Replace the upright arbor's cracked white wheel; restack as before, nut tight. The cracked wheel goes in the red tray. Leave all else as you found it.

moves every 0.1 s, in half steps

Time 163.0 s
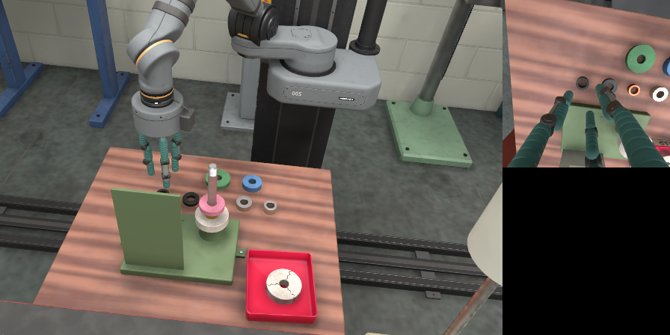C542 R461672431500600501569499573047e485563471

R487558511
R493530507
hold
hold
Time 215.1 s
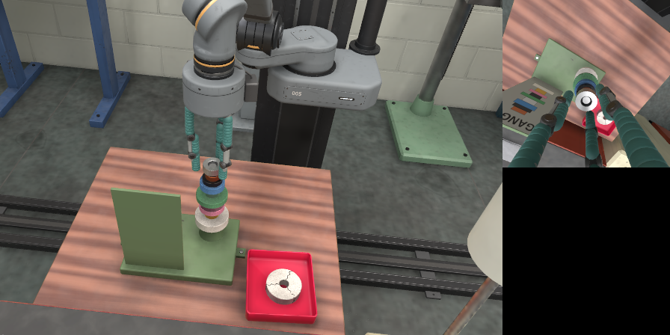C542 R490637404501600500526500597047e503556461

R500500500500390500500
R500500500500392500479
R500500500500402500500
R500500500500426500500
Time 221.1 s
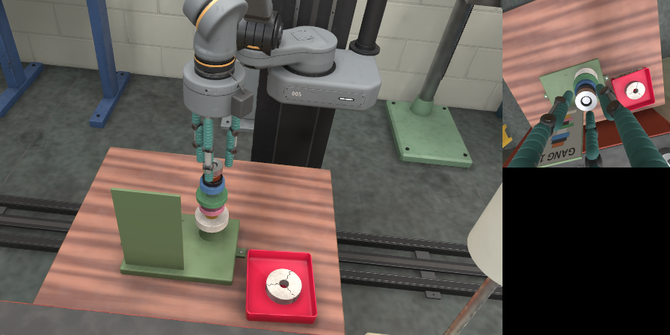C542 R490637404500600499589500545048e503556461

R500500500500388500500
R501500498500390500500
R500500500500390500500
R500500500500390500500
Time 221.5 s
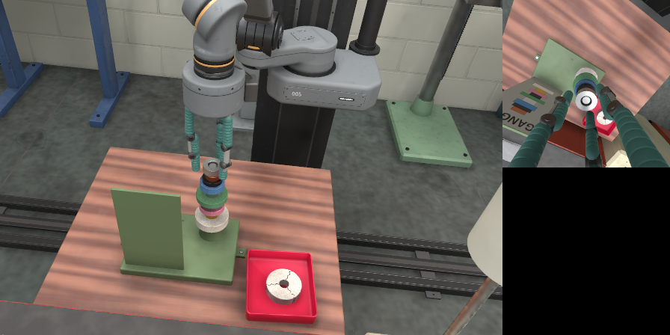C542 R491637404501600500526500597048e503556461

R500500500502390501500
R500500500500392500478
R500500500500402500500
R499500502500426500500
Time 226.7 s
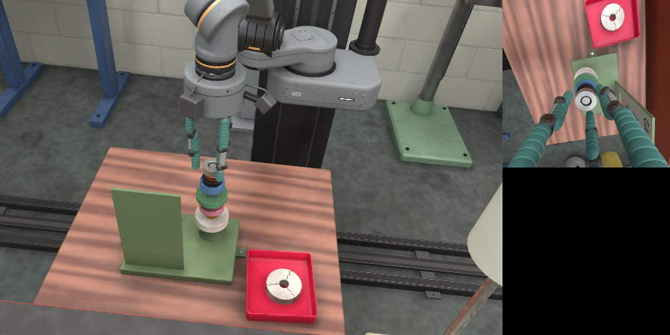C542 R490637404499600499555500416048e504555461

R500500500501390498500
R500500500501390498500
R500500500500390500500
R500500500500390500500e496506502
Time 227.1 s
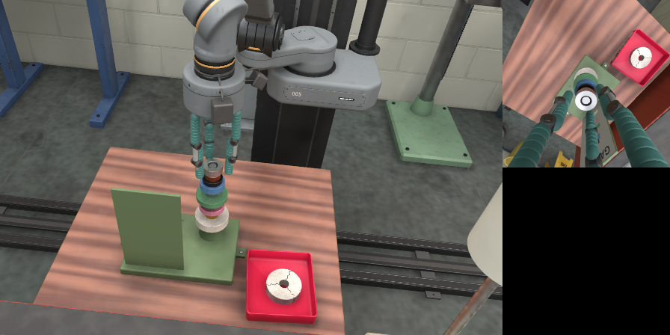C542 R491637404500600500599500484048e504555461

R500500500500388500500
R500500500500388500500
R500500500500390500500
R500500500500390500500
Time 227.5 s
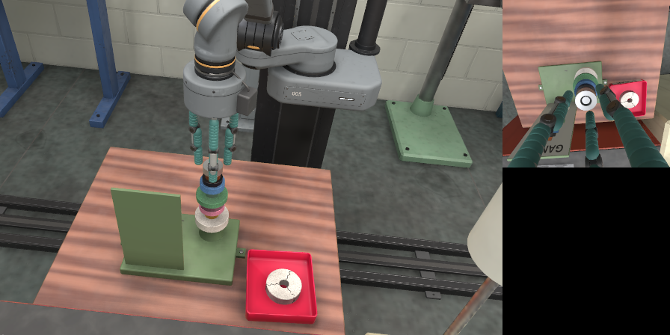C542 R491637404500600500577500563048e504556461

R499500502500390500500
R500500500500390500500
R501500498500390500500
R500500500500390500500
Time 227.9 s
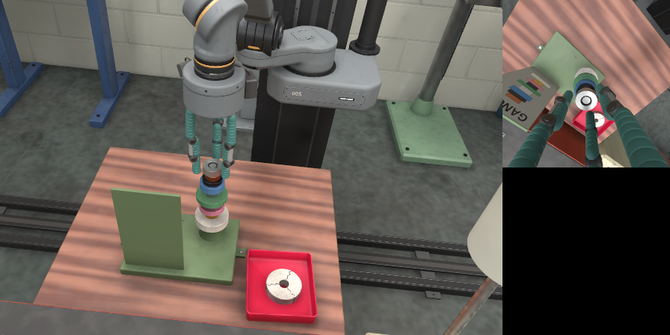C542 R491637404500600500506500600048e504556461

R500500500500390500478e496506499
R500500500500402500500
R499500502500426500500
R500500500500486500500
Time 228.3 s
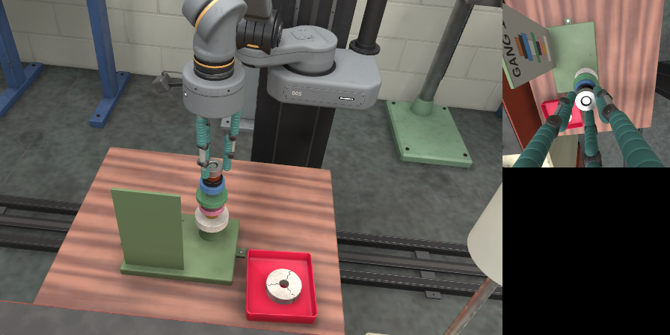C542 R491637404500600500447500585037e503556461

R500500500500550500500
R500500500500588500500
R500500500502604501500
R500500500502610501500
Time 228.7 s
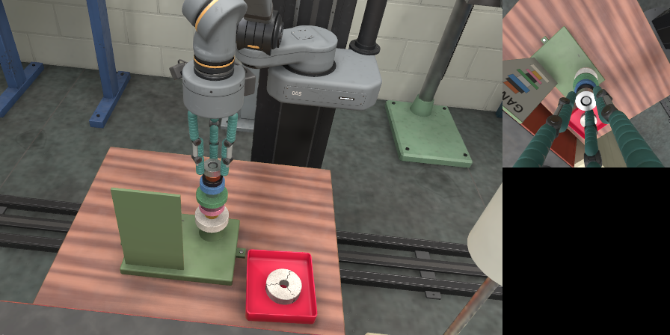C542 R491637404501600500510500599036e503556461

R500500500502612501500e500504500
R500500500502612501500
R500500500502610501500
R500500500502610501500
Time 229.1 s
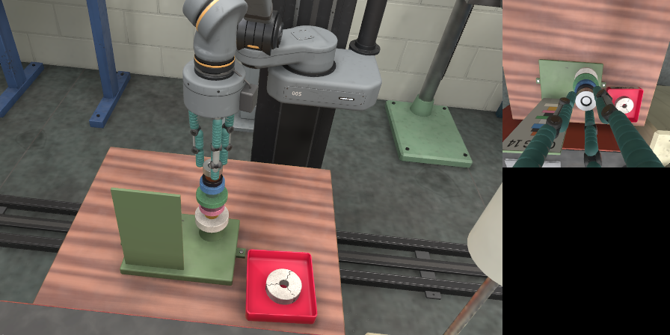C542 R491637404500600499581500559036e503556461

R500500500502610501500
R500500500500612500500
R500500500500612500500
R500500500501610498500e496506495
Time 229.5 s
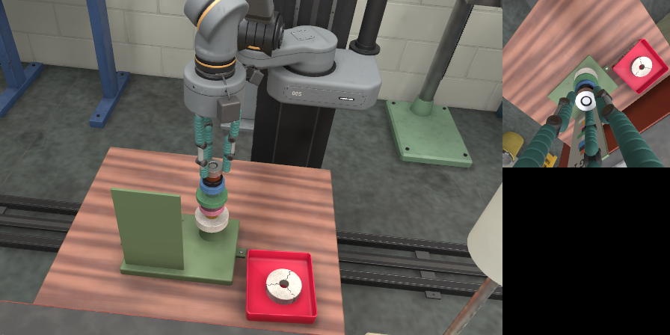C542 R491637404500600499598500480036e504555461

R500500500501612498500
R500500500500610500500
R500500500500610500500
R500498500501612498500
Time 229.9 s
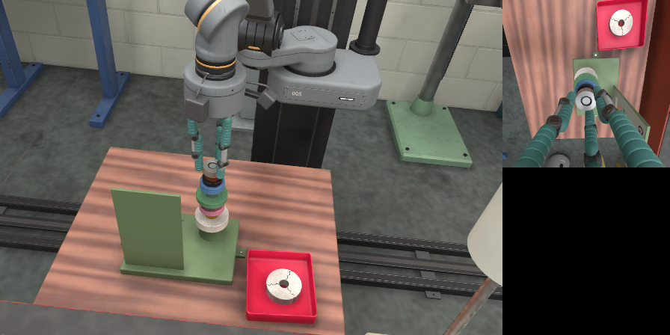C542 R491637404499600500551500414036e504555461

R500498500501610498500
R500498500500610500500e497504498
R500498500500610500500
R500498500500610500500
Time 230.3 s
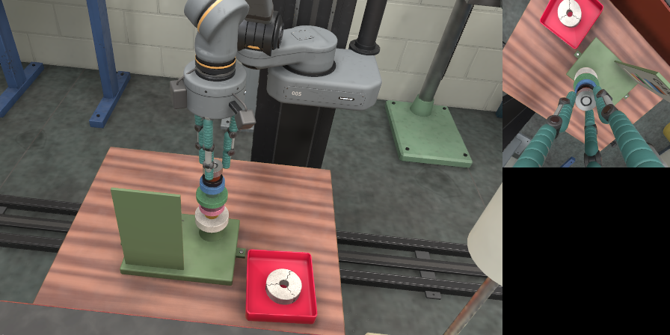C542 R491637404500600500470500405036e504555461

R500498500500610500500
R500498500500610500500
R500498500500612500500
R500498500500612500500
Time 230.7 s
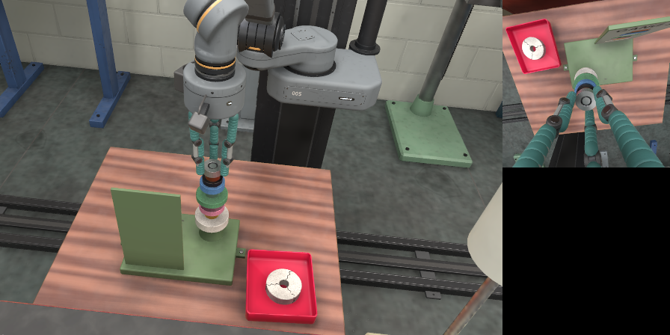C542 R491637404500600500409500458036e504555461

R500498500500610500500
R500498500500610500500e497504500
R500498500500606500500
R500500500500580500500
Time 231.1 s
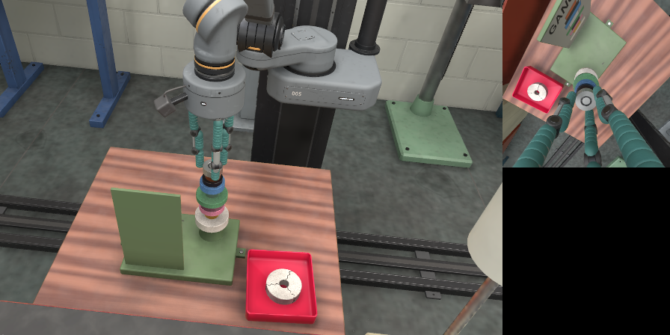C542 R491637404500600500406500535036e504555461

R500500500500550500500
R500500500500524500500
hold
hold
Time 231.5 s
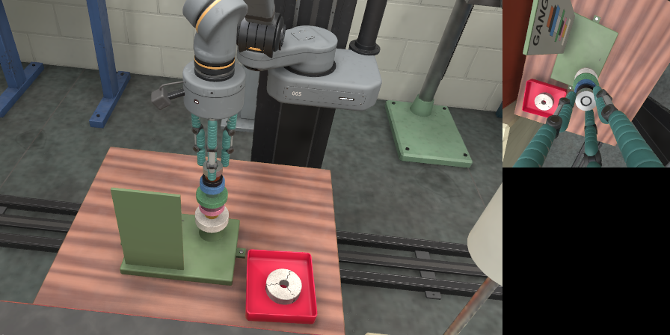C542 R491637404500600500413500550036e504555461

R500500500500484500512
R500500500500464500500
R500500500500432500500
R500500500500404500500
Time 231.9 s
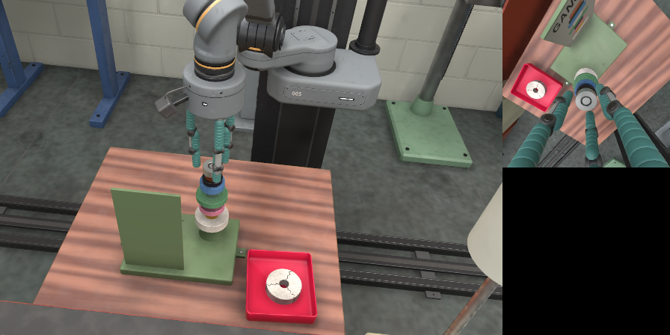C542 R491637404500600500403500523048e504555460

R500500500500392500500
R500500500500390500500
R500500500500390500500
R500500500500390500500
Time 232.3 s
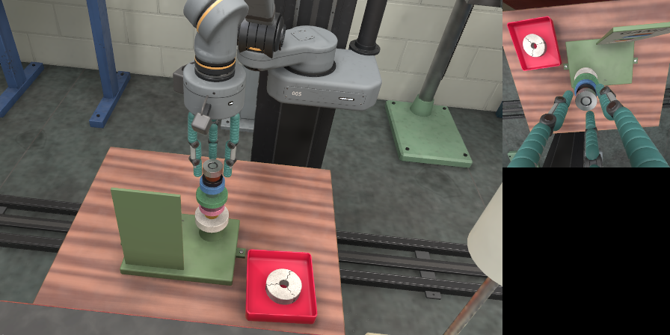C542 R491637404500600500423500436048e504555460

R500500500500390500500e495506504
R500500500500390500500
R499500502500388500500
R500500500501388498500
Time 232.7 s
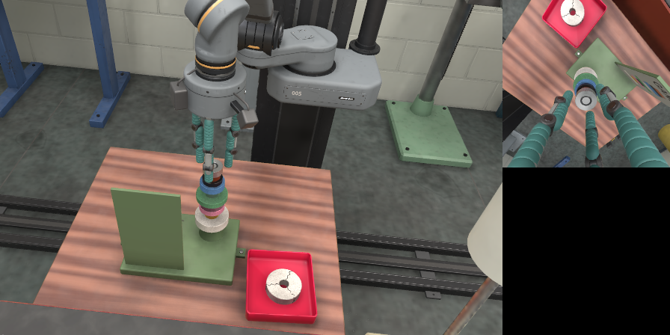C542 R490637404499600500496500400048e504555461

R500500500501390498500
R500500500500390500500
R500500500498390499500
R501500498500390500500
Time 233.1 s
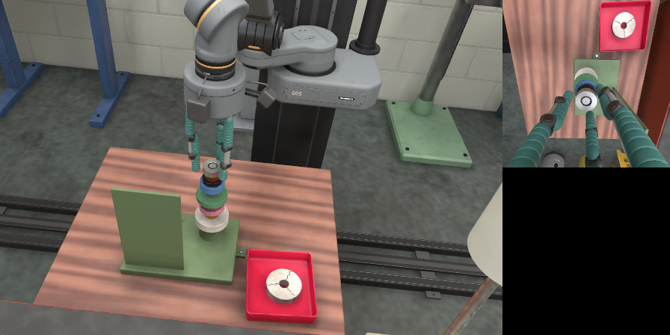C542 R491637404500600500571500430048e504555461

R500500500500390500500
R500500500500390500500e496508502
R499500502500390500500
R499500502501390498500
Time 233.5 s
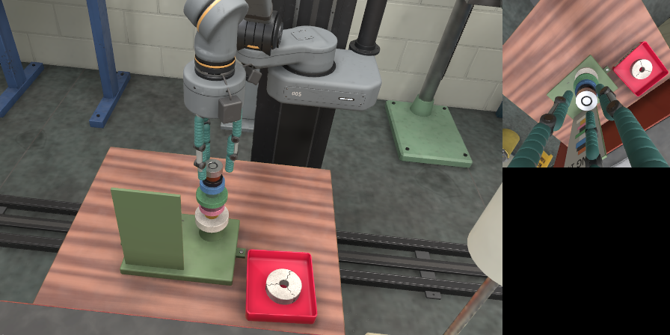C542 R490637404500600499600500505048e503556462

R501500498501388498500
R501500498500390500500
R500500500500390500500
R499500502500390500500
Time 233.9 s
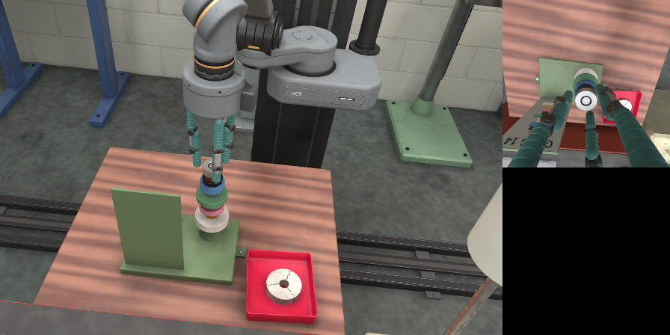C542 R491637404500600500563500578048e503556461

R500500500500388500500
R500500500500390500500
R500500500500390500500
R500500500500392500478
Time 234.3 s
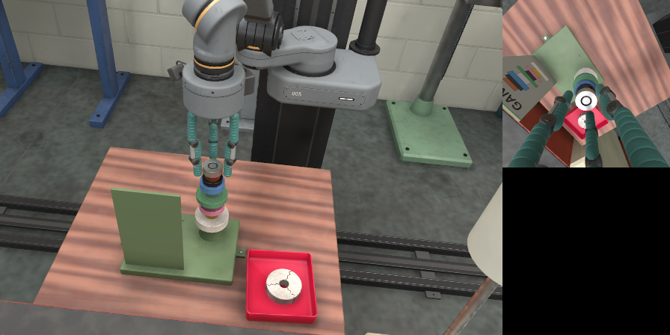C542 R491637404501600500485500599048e503556461

R500500500500402500500e496506502
R500500500500426500500
R499500502500486500500
R500500500500550500500
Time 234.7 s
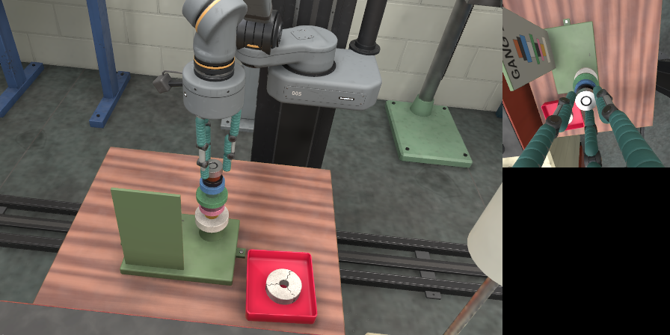C542 R491637404500600500455500589037e503556461

R500500500500588500500
R500500500500604500500
R500500500500610500500
R500500500500612500500
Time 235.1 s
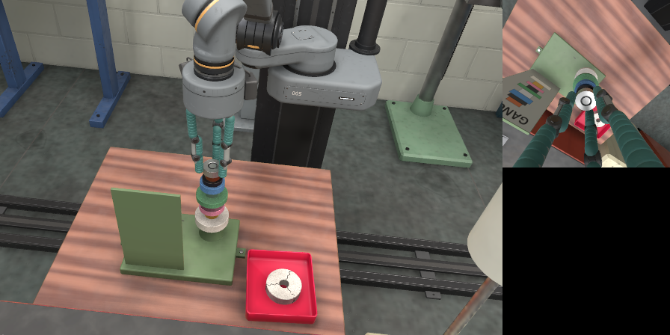C542 R491637404501600500531500595036e503556461

R500500500500610500500
R500500500502610501500e500504500
R500500500502610501500
R500500500500610500500
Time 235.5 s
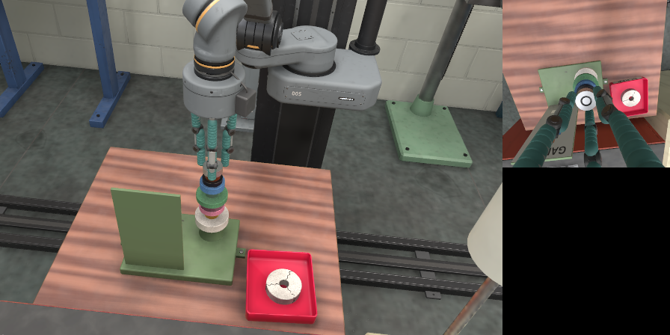C542 R491637404500600499591500541036e503556461

R500500500502612501500
R500500500502612501500
R500500500500610500500
R500500500500612500500e498504499
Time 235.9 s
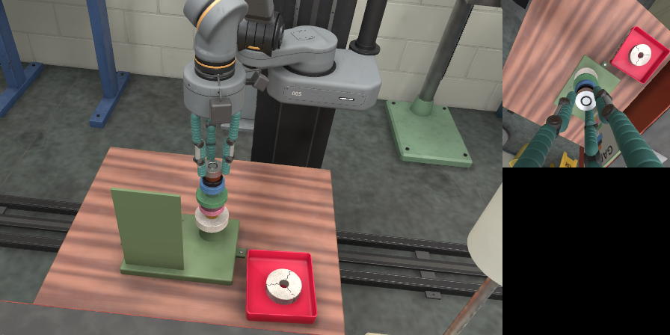C542 R491637404500600499595500470036e504555461

R500500500502610501500
R500500500500610500500
R500500500500610500500
R500500500500612500500
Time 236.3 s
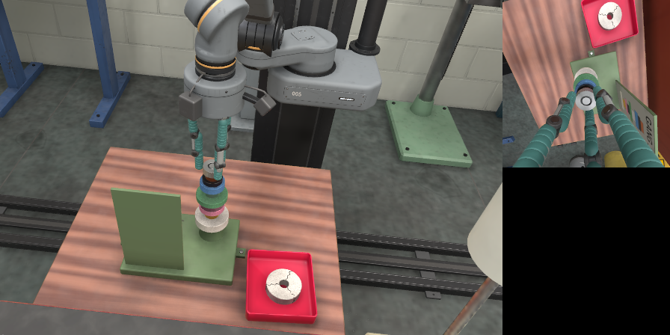C542 R491637404500600499542500409036e504555461

R500500500500612500500
R500500500501610498500e497504498
R500498500500610500500
R500498500500612500500
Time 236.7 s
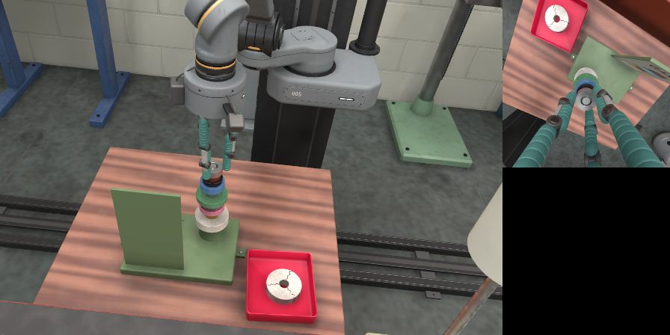C542 R491637404499600500451500413036e504555461

R500498500500610500500
R500498500500612500500
R500498500500612500500
R500498500500610500500e496504499
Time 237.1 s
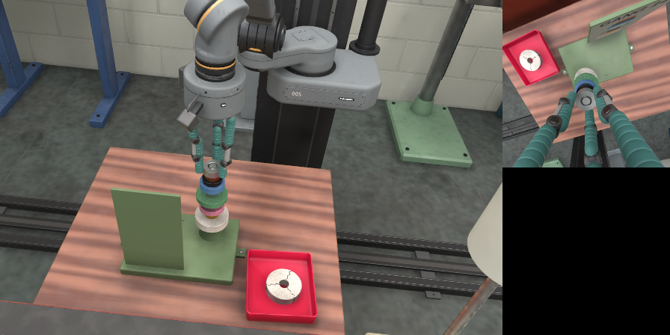C542 R491637404500600500402500478036e505555461

R500498500500610500500
R500498500500606500500
R500500500500582500500
R500500500500550500500
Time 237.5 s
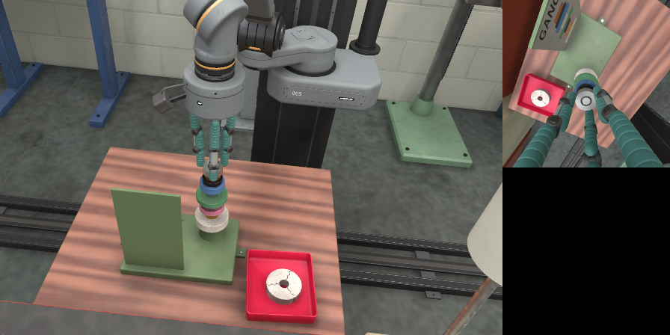C542 R491637404500600500408500540036e504555461

R500500500500524500500
hold
hold
R500500500500484500511
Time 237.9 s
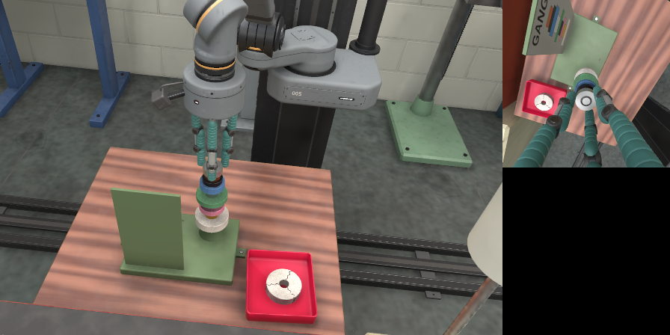C542 R491637404500600500413500549036e504555460

R500500500500464500500
R500500500500436500500
R500500500500412500500
R500500500500402500500
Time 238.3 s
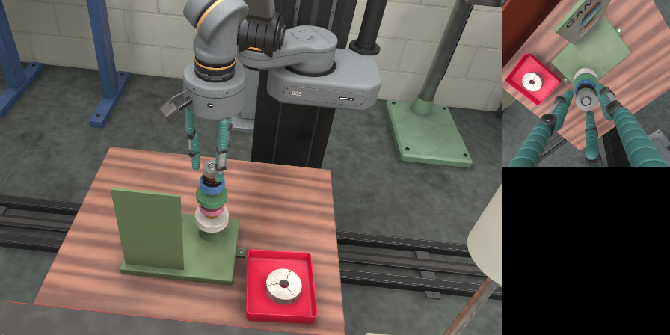C542 R491637404500600500400500498047e504555460

R500500500500400500500
R500500500500398500500
R500500500500400500500
R500500500500400500500e496506502
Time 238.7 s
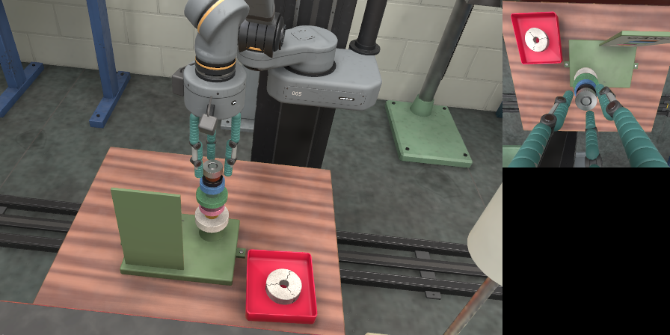C542 R491637404499600500429500430047e504555461

R500500500501398498500
R499500502501398498500
R500500500500400500500
R500500500500400500500
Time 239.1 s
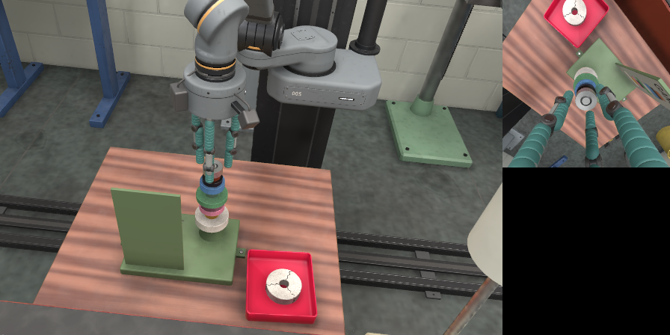C542 R490637404499600500488500401047e504555461

R500500500500400500500
R500500500500400500500
R500500500501398498500
R500500500501398498500
